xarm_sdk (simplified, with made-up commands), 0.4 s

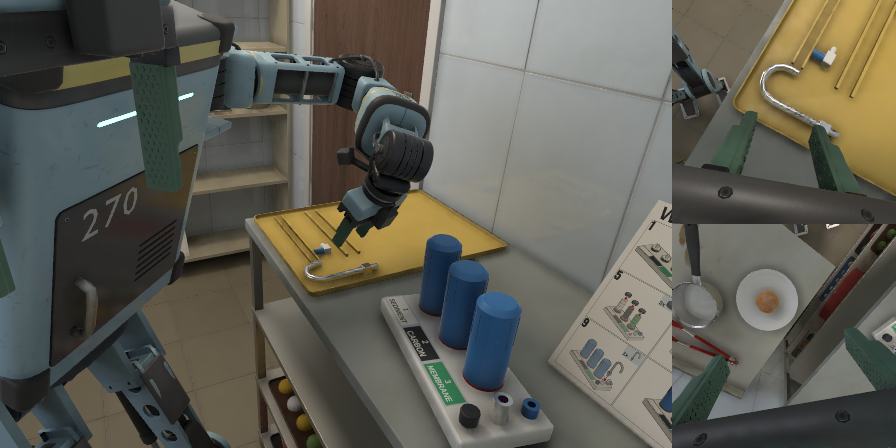R 320 -291 431, 0 0 -100, 0 100 0, 110. L 307 300 124, -43 26 -86, 50 87 0, 50. Base. Camera 500 -466 536, -25 86 -44, 95 30 4
right.set_servo_cartesian([319.9, -290.6, 430.7, 179.9, -0.1, 180.0])
right.set_gripper_position(850)
left.set_servo_cartesian([307.4, 299.5, 124.2, 179.7, -30.3, 150.1])
left.set_gripper_position(390)
base.move(0.0, 0.0, 0.0)

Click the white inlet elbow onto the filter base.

right.set_servo_cartesian([319.8, -290.4, 431.2, 179.9, 0.0, 180.0])
left.set_servo_cartesian([247.5, 375.2, 113.1, 179.4, -38.7, 137.4])
base.move(-0.1, 0.0, 0.0)
